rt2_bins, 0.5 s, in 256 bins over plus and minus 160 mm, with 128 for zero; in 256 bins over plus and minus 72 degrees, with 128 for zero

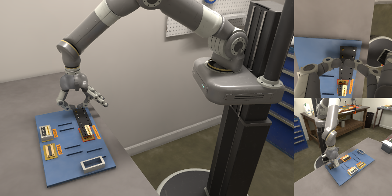R 674 -47 923, 1 1 -100, -95 -30 -2, 6, tips 0 -16 158, 30 125 157, 0 14 160, -30 124 157. Base. Camera 514 965 1566, -13 -85 -51, -99 12 4

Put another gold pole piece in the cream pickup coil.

0 130 125 116 128 128 128 244 128 128 128 128 128 128 128 128 128 128 128 128 128 128 128
